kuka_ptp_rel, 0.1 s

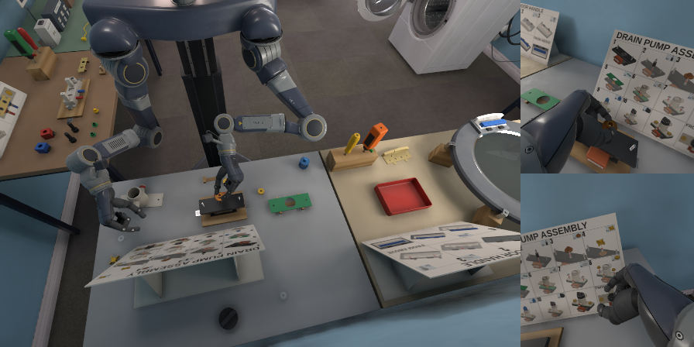R joints 56 12 -27 111 46 -79 20, 487 -256 151, 28 68 -68, 93 -38 0, 14, tips 15 26 124, 15 67 125, 6 43 74, -10 40 66, -22 39 59. L joints 30 54 -112 120 -7 -93 150, 429 3 124, 46 -56 -69, -77 -64 0, 5, tips 15 -32 125, 15 -60 126, 7 -45 63, -10 -42 56, -22 -42 51. Torso joints 584. Base. Camera 790 44 863, -49 13 -86, 21 98 3

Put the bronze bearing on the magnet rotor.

R: GRIP(13.7)
L: PTP_REL {A1 0.15, A2 -0.11, A3 -0.32, A4 -0.20, A5 -0.24, A6 0.26, A7 0.16}
L: GRIP(0.0)
